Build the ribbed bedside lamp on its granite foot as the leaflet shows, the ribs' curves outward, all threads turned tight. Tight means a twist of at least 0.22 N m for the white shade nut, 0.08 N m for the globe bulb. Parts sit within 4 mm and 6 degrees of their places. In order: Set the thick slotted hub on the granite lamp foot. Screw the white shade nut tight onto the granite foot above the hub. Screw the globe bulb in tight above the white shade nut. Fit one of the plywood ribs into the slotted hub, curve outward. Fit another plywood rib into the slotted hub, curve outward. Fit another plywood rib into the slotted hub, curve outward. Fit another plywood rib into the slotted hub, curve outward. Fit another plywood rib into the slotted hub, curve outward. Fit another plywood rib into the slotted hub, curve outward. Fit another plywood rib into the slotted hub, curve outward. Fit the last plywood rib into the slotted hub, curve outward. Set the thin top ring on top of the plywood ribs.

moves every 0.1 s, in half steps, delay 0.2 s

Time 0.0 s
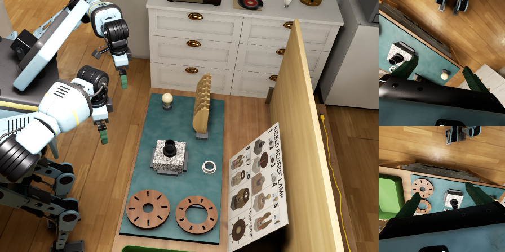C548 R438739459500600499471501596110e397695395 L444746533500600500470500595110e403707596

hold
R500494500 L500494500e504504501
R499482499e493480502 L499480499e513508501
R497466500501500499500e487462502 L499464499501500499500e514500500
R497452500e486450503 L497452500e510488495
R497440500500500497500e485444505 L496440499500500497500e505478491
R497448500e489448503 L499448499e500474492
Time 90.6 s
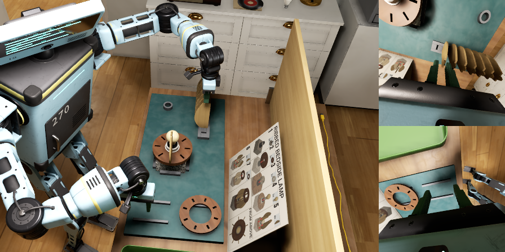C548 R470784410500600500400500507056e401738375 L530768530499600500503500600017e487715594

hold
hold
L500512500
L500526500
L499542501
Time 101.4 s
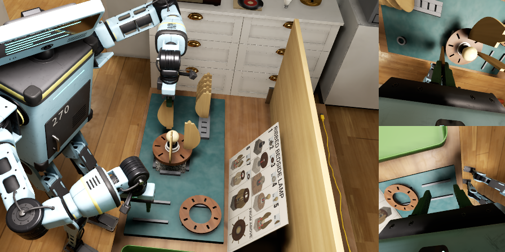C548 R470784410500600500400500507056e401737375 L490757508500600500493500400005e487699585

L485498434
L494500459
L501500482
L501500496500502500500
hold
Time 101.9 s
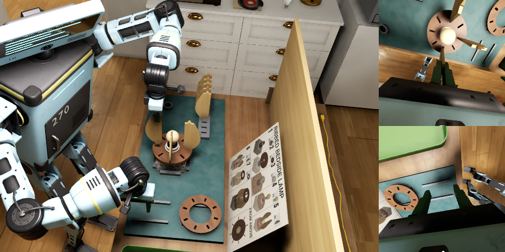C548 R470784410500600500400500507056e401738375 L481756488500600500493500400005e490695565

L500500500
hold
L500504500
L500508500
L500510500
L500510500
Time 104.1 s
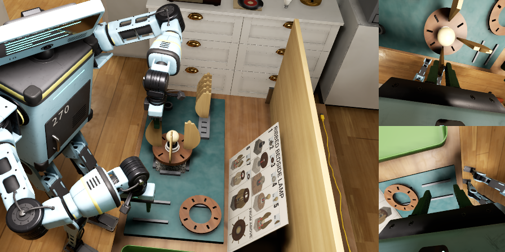C548 R470784410500600500400500507056e401738375 L482762487500600500492500400017e491698564

L500456500
L501434501
L509434508
L519454523e491482524
L537486543e494498547
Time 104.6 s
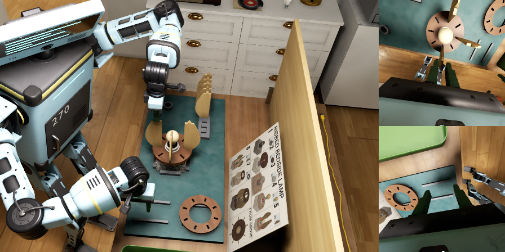C548 R470784410500600500400500507056e401738375 L482751487500600500492500400017e490694564

L553512563e496514565
L565528577500500500500
L570534583
L570534583
L569532584
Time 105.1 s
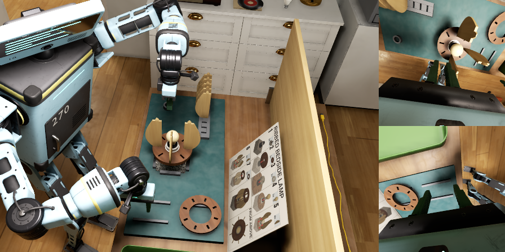C548 R470785410500600500400500507056e401738375 L495751503500600500492500400017e488695578

L570532583
L570534583
L572532584e482522549
L571532586e482520543
L568530580e485518533
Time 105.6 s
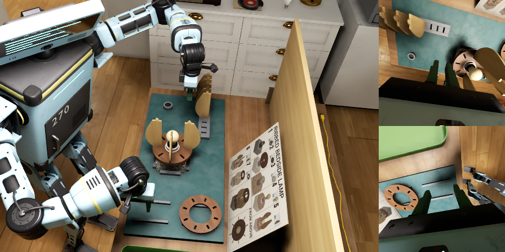C548 R470784410500600500400500507056e401738375 L512759523500600500492500400017e485705595

L563530576500498500500
L553524563
L537516543
L520508522
hold
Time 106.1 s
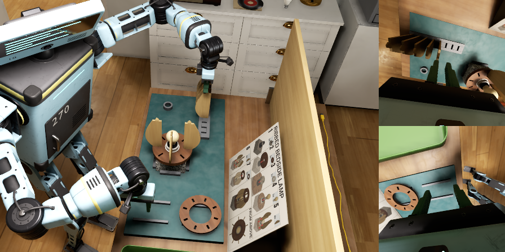C548 R470784410500600500400500507056e401738375 L530767545499600500493500400017e481710604

hold
hold
L500500500
L500508500
L500520500
L500534500
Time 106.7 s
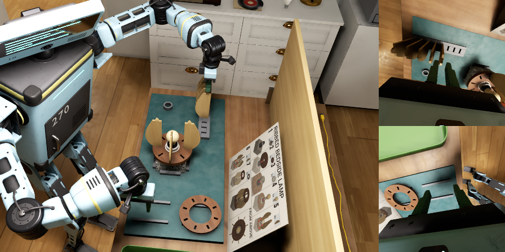C548 R470784410500600500400500507056e401738375 L532768546500600500493500400017e481711605

L500546500
L500548500
L500540500
L500524500501500499483
L500510500
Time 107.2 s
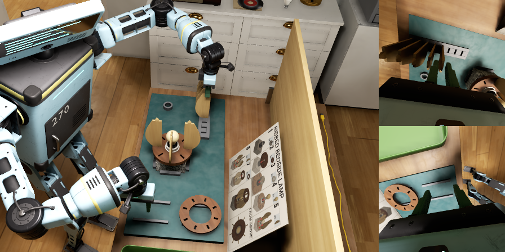C548 R470784410500600500400500507056e401738375 L532777546499600500493500400017e482714604

hold
hold
L500494500
L500482500
L500458500
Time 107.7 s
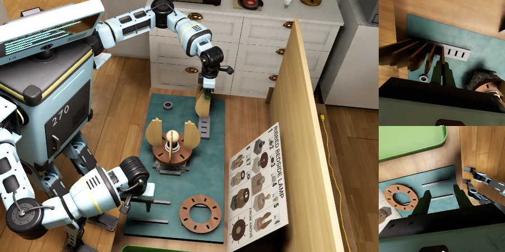C548 R470784410500600500400500507056e401737376 L532780546500600501493501400005e482715604

L499434499500502500500
L494426492499510501500e496470499
L487436482499520501500
L476454467500536500500
L464474450500554500500
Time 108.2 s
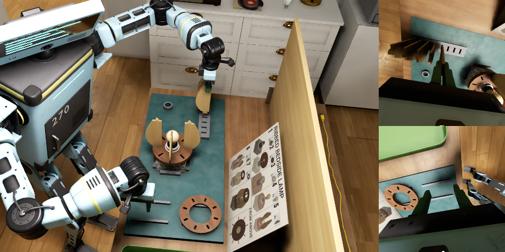C548 R470784410500600500400500507056e401737376 L532768546500600500490500401005e481711604

L454486438500568500500
L445488430500578500500
L441486425500584500500e515484467
L442486424499584501500e517482458
L442486424499584501500e518486454
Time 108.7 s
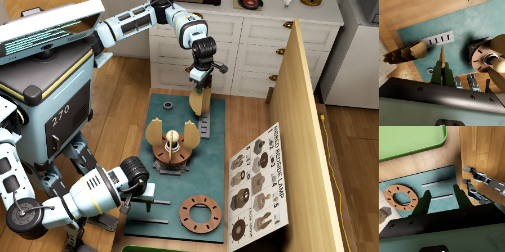C548 R470784410500600500400500507056e401738376 L521760532500600500441501419005e483708600

L444486425499584501500e517486453
L445488430499576501500
L447492431500564500500
L454498441500544500500
L466500452500526500500
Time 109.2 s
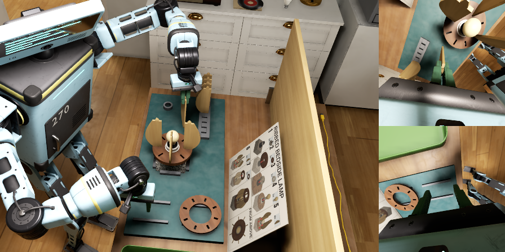C548 R470784410500600500400500507056e401737376 L506757512500600500401500484005e488703587

L479500470499512501500
hold
L499500499
hold
hold
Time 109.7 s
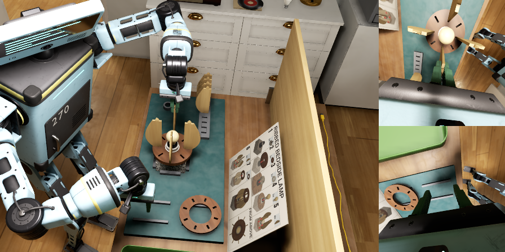C548 R470784410500600500400500507056e401737376 L498756501500600500400500508005e490703578

L501502499
L501506499
L501508499
L501510499
L500510500
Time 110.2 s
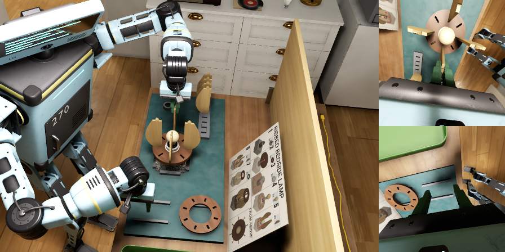C548 R470784410500600500400500507056e401737376 L498757501500600500400500508005e490703578

L500510500
L500512500
L500512500
L500510500
L500510500
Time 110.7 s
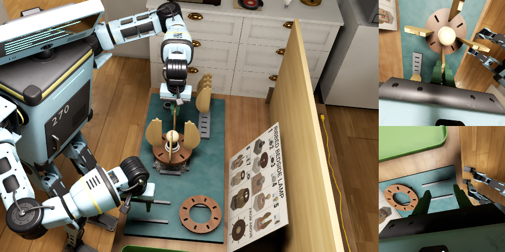C548 R470784410500600500400500507056e401737376 L498760501500600500400500508005e491704578

hold
hold
L501502499
hold
hold
L500502500499500499512
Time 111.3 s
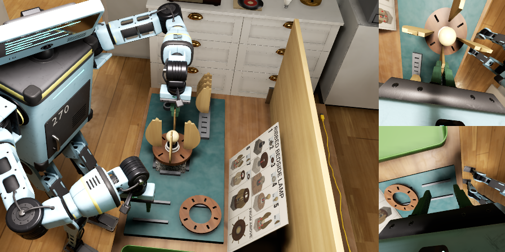C548 R470784410500600500400500507056e401737376 L498762501500600500400500508005e491705578

hold
hold
hold
L500492500
L500478500
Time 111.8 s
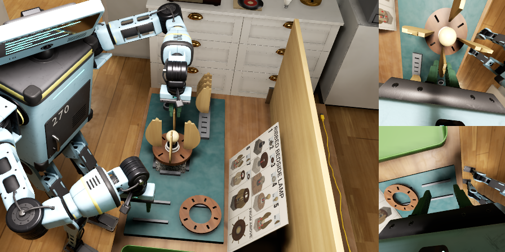C548 R470784410500600500400500507056e401738376 L498762501500600500400500508017e491705578

L500456500
L500432500e491464497
L504432507500506500500
L512454517501516501500
L525486537501532501500
